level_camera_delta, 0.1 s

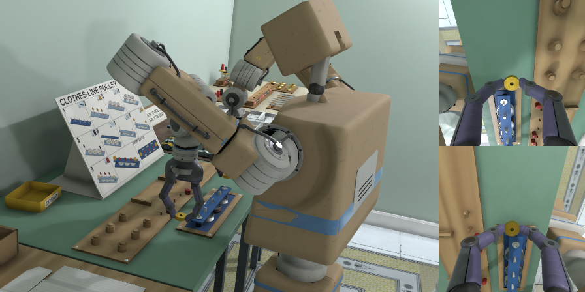R 77 580 1457, 0 100 -1, 95 0 -32, 21, tips 0 -19 145, 0 18 146. L -41 571 1141, 0 100 0, -95 0 31, 20, tips 0 19 146, 0 -18 146. Base. Camera 635, 3 32 95, 100 -9 0

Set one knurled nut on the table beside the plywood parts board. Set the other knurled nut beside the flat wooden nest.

R500524507501500500486t500514494i500478490 L477509468499500500486t500486495i500521491 B500500500
